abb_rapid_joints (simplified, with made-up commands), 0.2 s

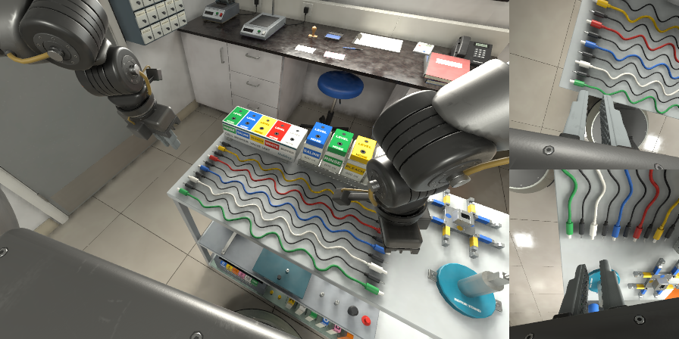R joints 128 0 -129 134 -56 13 -69, 371 -174 178, 5 -32 -95, 99 15 0, 16. L joints 112 61 -97 135 -84 4 -22, 435 348 226, 24 -7 -97, -10 -99 5, 16. Torso joints 745. Base. Camera 121 26 615, 60 20 -78, 32 -95 0
T_ROB_R: MoveAbsJ [127.7,0.5,-128.9,134.4,-56.1,12.8,-68.8], v10, fine, tool0;
T_ROB_R: g_MoveTo 15.6;
T_ROB_L: MoveAbsJ [112.4,61.4,-97.1,134.6,-83.5,4.1,-21.9], v10, fine, tool0;
T_ROB_L: g_MoveTo 16.4;
Set_torso [745.3];
Set_base [0.0,0.0,0.0];

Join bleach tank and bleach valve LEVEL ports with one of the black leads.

T_ROB_R: MoveAbsJ [122.0,-1.6,-129.6,133.0,-60.2,12.6,-61.0], v150, fine, tool0;
T_ROB_L: MoveAbsJ [118.8,53.4,-110.8,133.4,-81.8,2.7,-40.5], v300, fine, tool0;
Set_base [0.1,0.0,0.0];
